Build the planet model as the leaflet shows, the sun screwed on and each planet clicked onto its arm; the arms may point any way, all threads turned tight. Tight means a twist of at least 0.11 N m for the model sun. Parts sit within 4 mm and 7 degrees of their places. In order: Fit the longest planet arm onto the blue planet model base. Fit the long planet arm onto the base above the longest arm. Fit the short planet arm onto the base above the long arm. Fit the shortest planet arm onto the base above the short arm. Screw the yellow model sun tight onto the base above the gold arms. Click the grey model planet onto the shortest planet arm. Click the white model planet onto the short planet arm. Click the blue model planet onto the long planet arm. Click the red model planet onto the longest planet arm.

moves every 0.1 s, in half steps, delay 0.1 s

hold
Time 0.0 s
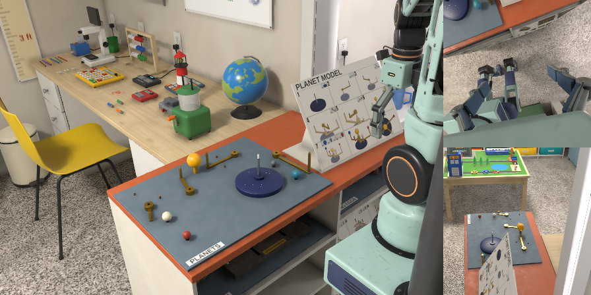C529 R600623480500600500583500556138e584511404

B504498504
B513494513
B521490521
B520491520
hold
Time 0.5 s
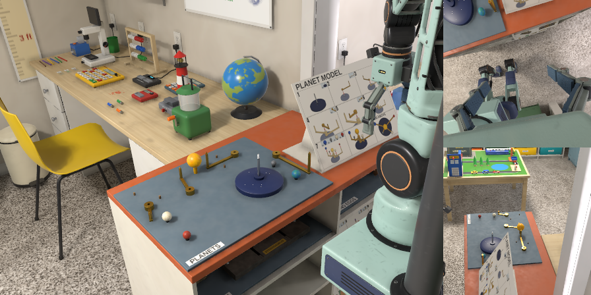C529 R595623488500600500580500560138e583511410

hold
hold
hold
hold
hold
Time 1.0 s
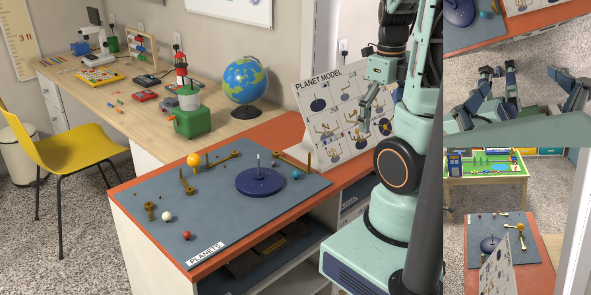C529 R594623489500600500580500561138e583511412

R482506509499498498460
R463512521496496497460
R439522535496494497460
R422530545497494499460
R412532553497492499460
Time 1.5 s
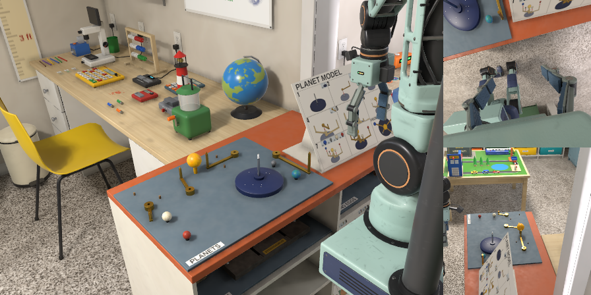C529 R584626495502600498577500563109e579512419

R414534552496492497460
R413536554499492498460
R418536554499492498465
R418536554497492499500
R417540557497492499500
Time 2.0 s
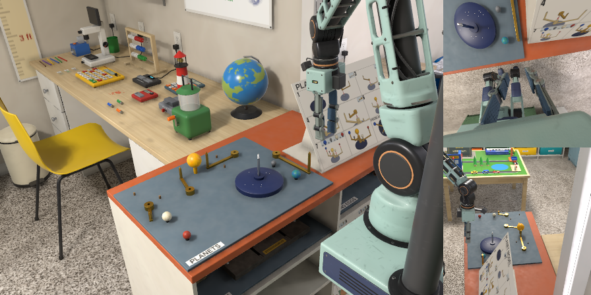C529 R561636509505600495573500569039e565517438

R420542560499492498500
R427542559499492498500
R427544563499490498500
R433546567499490498500
R439550571500490500500
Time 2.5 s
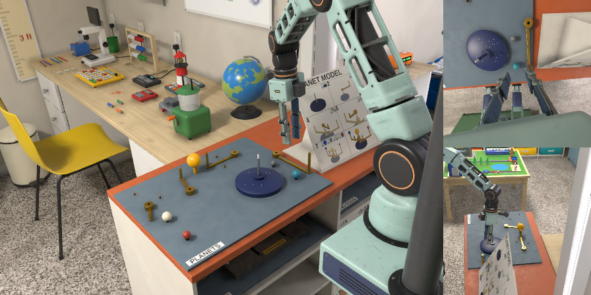C529 R540647526509599492566500575038e550530457

R448554575499490498500
R462556577499488498500
R479558580499486498500
R503548568502488499500
R517536552502492499500
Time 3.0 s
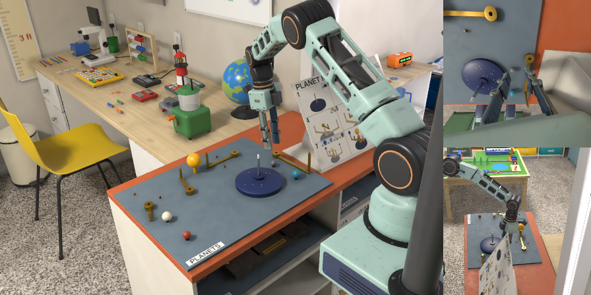C529 R530663547512599490558501582038e541553476

R522520531501494497500
R515510517
R508504507
R504500503500500500500
hold
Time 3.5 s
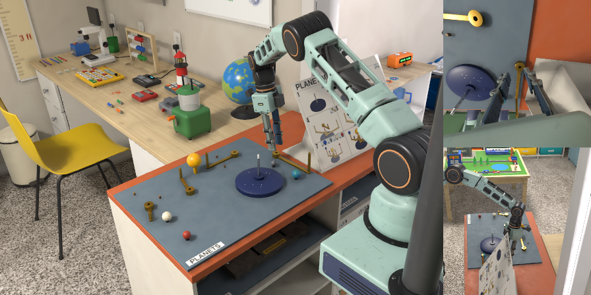C529 R533667553514599491555500584038e542561482

R500500500
hold
hold
R501512506500498500500
R502524513500496500500
R502534513
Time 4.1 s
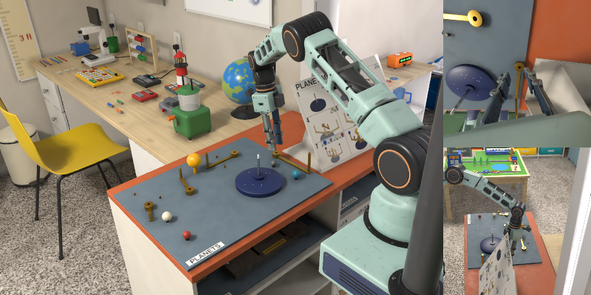C529 R533667553514599491554500584038e542562482

R500534509502498499500
R500530504502498499500
R501522502
R500512500
R500506500
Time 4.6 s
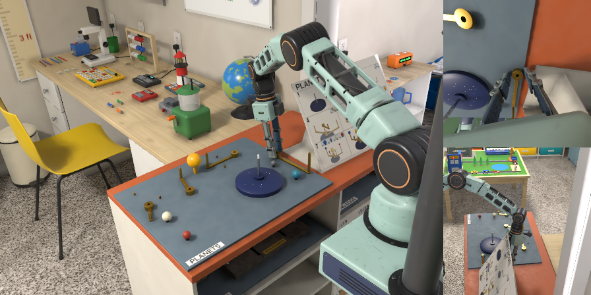C529 R534676555515598491552500585038e542568485

hold
hold
R500500500500500500478
hold
hold
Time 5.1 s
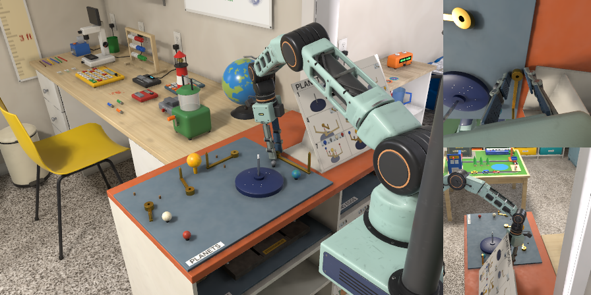C529 R534676555515598491552500585036e542569485

hold
hold
hold
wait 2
R500486500
R499468498500504500500
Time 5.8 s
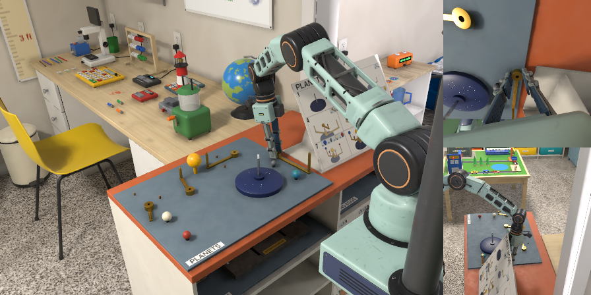C529 R534676555515598491552500585027e542569485

R494448492500516500500
R489438483497528499500e494470479
R482438473499532498500
R477442462500534500500
R473446455498534501500
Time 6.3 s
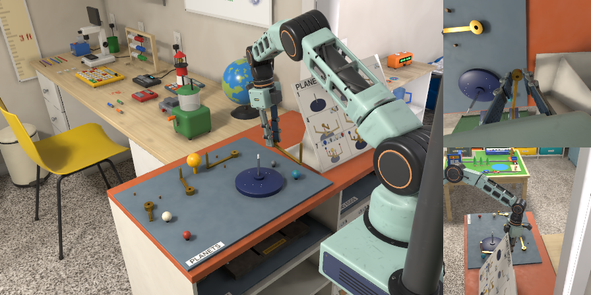C529 R531662551513599489569499572027e541561481

R472450453497534499500
R471456452497534499500
R471458450497534499500
R468458449499534498500
R466462445500534500500
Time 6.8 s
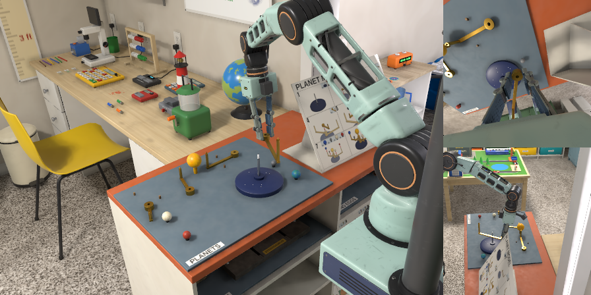C529 R523649538508599485589500546027e538549471

R465468444500532500500
R466476445497532499500
R473496455497528499500
R483514470498522501500
R491518487498512501500
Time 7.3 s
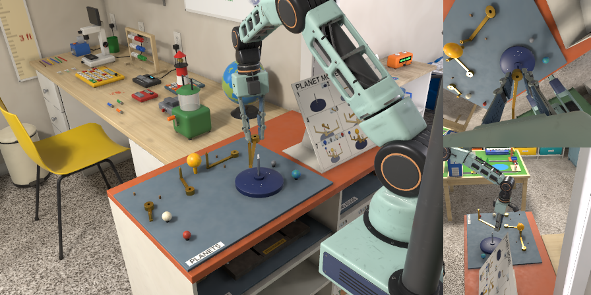C529 R514644524504599483598499519027e536539460

R496514496
R499508498500502500500
R500502500
hold
hold
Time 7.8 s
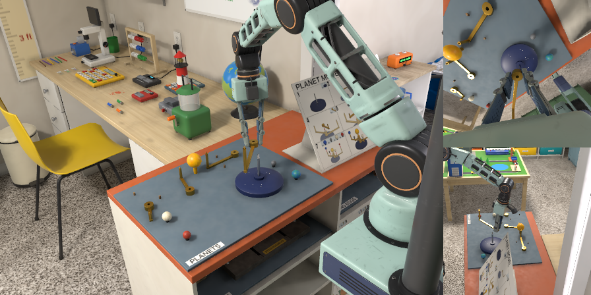C529 R513646523503599483599500514027e536540459

hold
R508502485
R515504472
R514506471
R511512477
R505520488
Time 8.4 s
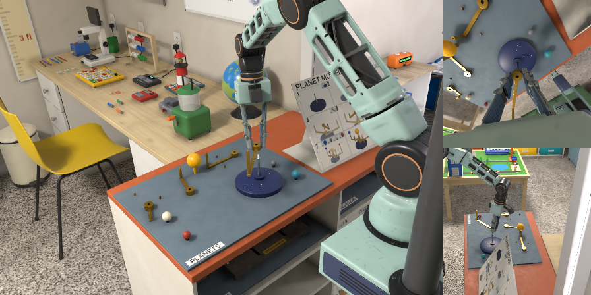C529 R515647519502599483599500514027e537537456

R503524496
R500524500
R500522500
R500518500
R500514500
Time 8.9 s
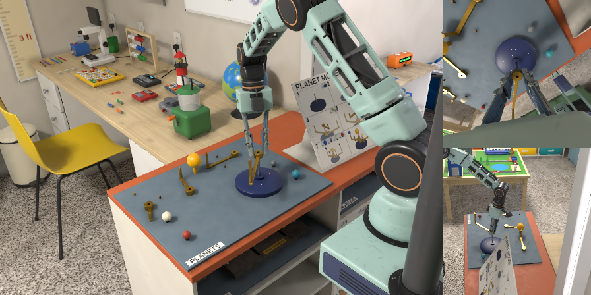C529 R516653517503598483599500514027e536538457

R500508500
hold
R500500500
hold
R500504500
R500520500e488510504
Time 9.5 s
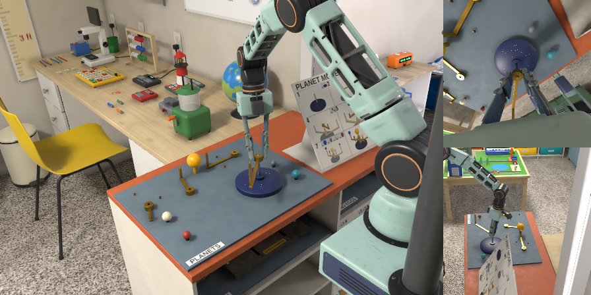C529 R516655517503599483599500514027e536539458

R500538500
R500548500
R500550500
R500540500
R500528500
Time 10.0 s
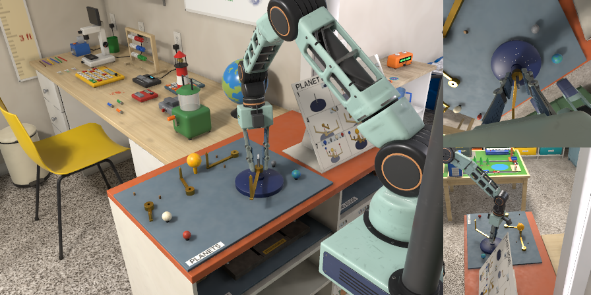C529 R516666517503598483599500514027e533543461

R500516500
R500510500500500500511
hold
hold
hold
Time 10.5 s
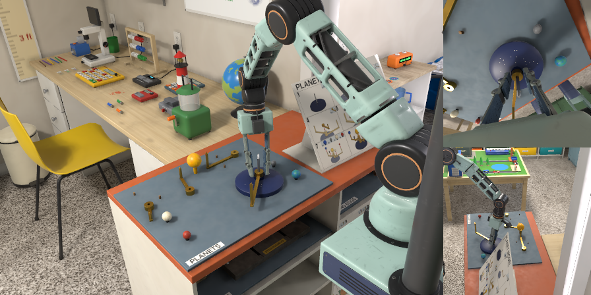C529 R516669517503598483599500514038e532545463

hold
hold
R498480501503500501500
R496462506505504502500
R486458534507518501500
R474468564506530499500
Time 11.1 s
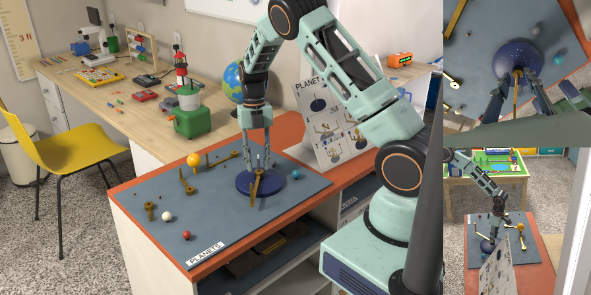C529 R516664518501599486599500511038e533543461

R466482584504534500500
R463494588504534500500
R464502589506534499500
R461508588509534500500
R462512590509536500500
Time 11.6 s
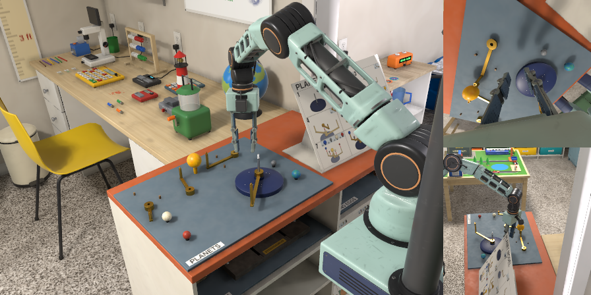C529 R506661542499600491598499479038e530554469

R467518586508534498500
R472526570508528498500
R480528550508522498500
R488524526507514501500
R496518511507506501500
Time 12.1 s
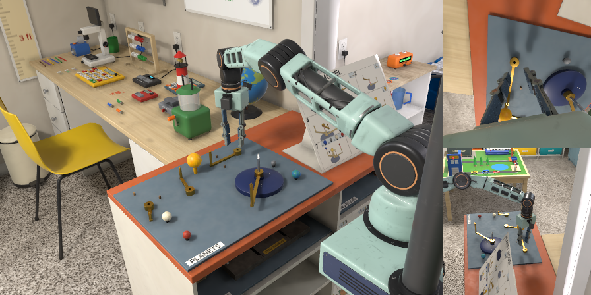C529 R499666560500600497589499455038e529577481

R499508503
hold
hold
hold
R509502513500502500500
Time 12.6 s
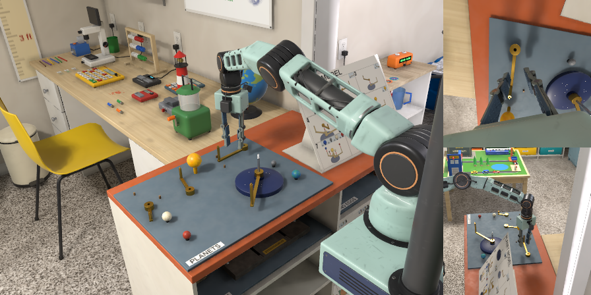C529 R499668561499600500588500453038e528577480

R521504530500506500500
R539508547500510500500
R545514558500512500500
R532530542500510500500
R512544516
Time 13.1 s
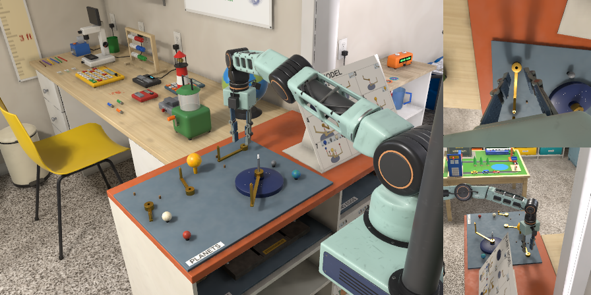C529 R507670571500600500585500447038e535589488

R499534503
R498520501
hold
R500502500
hold
